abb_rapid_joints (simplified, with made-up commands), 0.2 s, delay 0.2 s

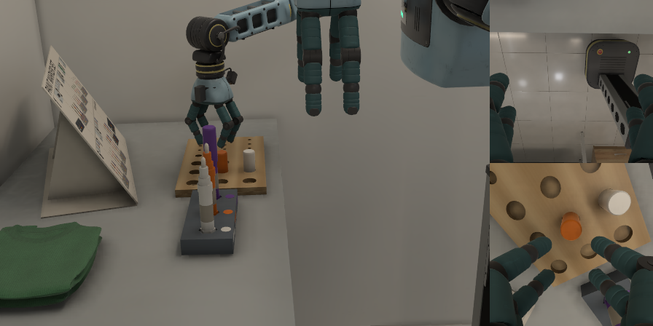R joints 56 56 -71 99 -109 83 70, 464 -271 103, -1 1 -100, -87 49 1, 35, tips 19 -26 131, 19 26 131, -19 26 131, -19 -25 131. L joints 114 97 -82 132 -70 115 -51, 292 360 377, 0 0 -100, 0 -100 0, 112, tips 19 66 131, 19 -66 131, -19 -66 131, -19 66 131. Torso joints 790. Base. Camera 362 1048 560, 3 -93 -37, -100 -2 -4
T_ROB_R: MoveAbsJ [56.2,56.3,-71.1,99.3,-108.9,83.5,70.5], v10, fine, tool0;
T_ROB_R: g_MoveTo 35.5;
T_ROB_R: Set_thumb [18.9,-25.6,130.6];
T_ROB_R: Set_index [18.6,26.0,131.2];
T_ROB_R: Set_middle [-18.6,25.7,131.2];
T_ROB_R: Set_ring [-18.6,-25.2,131.0];
T_ROB_L: MoveAbsJ [114.5,96.9,-82.4,131.9,-69.6,115.2,-50.6], v10, fine, tool0;
T_ROB_L: g_MoveTo 111.7;
T_ROB_L: Set_thumb [18.6,66.1,131.0];
T_ROB_L: Set_index [18.6,-66.1,131.0];
T_ROB_L: Set_middle [-18.6,-66.1,131.0];
T_ROB_L: Set_ring [-18.6,66.1,131.0];
Set_torso [789.9];
Set_base [0.0,0.0,0.0];

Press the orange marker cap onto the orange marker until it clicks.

T_ROB_R: MoveAbsJ [54.7,55.8,-71.8,97.9,-110.5,81.2,70.1], v30, fine, tool0;
T_ROB_R: g_MoveTo 35.4;
T_ROB_R: Set_thumb [18.9,-25.5,130.6];
T_ROB_R: Set_index [18.6,25.7,131.1];
T_ROB_R: Set_middle [-18.6,25.1,131.3];
T_ROB_R: Set_ring [-18.6,-25.3,130.9];
